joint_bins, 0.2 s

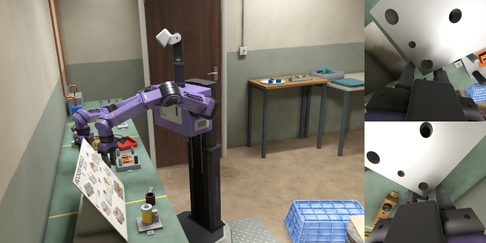R joints 73 22 117 72 -65 -132 -19, 610 -127 86, 0 -2 -100, 94 35 -1, 42. L joints 121 8 44 77 -26 -75 -1, 576 65 86, 0 1 -100, -93 -37 -1, 41. Torso joints 732. Base. Camera 1205 1410 755, -60 -74 -31, -77 64 -4

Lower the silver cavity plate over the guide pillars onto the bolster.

129 147 121 165 144 127 149 103 145 134 127 160 124 140 139 102 128 128 128 128
